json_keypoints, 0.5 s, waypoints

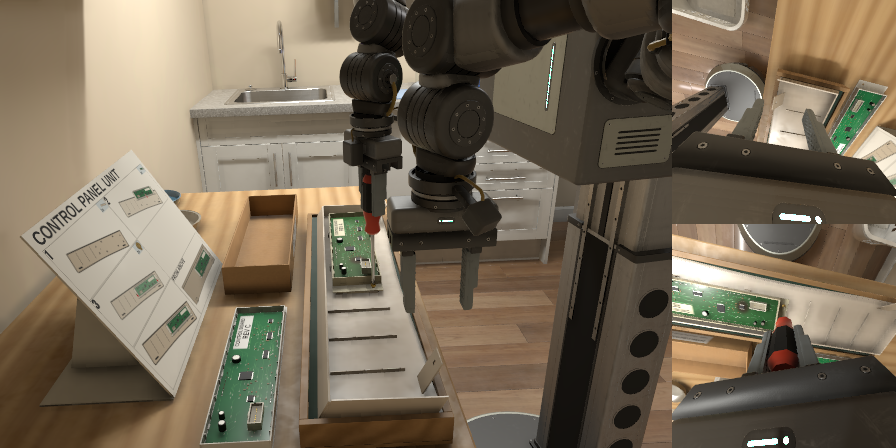R 408 40 205, -1 0 -100, -27 96 0, 28. L 407 344 200, -1 0 -100, 99 -15 -1, 55. Base. Camera 609 842 516, -16 -91 -38, -98 18 -3
{"right": {"points": [409.0, 40.2, 324.9, 414.6, 17.2, 204.8, 401.8, 63.7, 205.0]}, "left": {"points": [408.7, 343.0, 320.0, 444.4, 338.2, 199.6, 370.5, 349.1, 200.4]}, "base": [0.0, 0.0, 0.000]}

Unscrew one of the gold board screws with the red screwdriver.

{"right": {"points": [410.3, 40.4, 327.2, 404.9, 31.6, 207.2, 412.4, 50.1, 207.2]}, "left": {"points": [409.0, 342.9, 320.0, 444.7, 338.0, 199.6, 370.8, 348.9, 200.4]}}
